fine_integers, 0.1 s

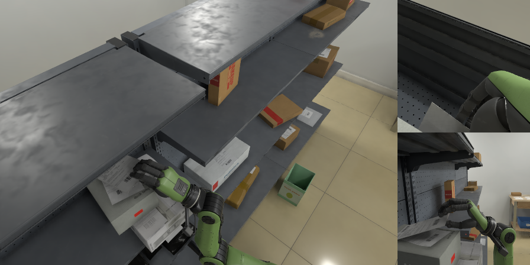R 572 -373 235, 89 -45 -7, 13 10 99, 13, tips 15 32 124, 21 60 125, 4 61 125, -12 62 122. Camera 431 1 819, -4 -66 -75, -100 7 0
57244,-37313,23539,13714,9896,7289,1332,1476,3234,12406,2144,6021,12522,358,6113,12517,-1192,6156,12165

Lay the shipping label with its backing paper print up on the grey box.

58396,-35949,23723,13572,10157,7551,1328,1468,3221,12385,2147,6028,12522,359,6177,12508,-1292,6156,12165
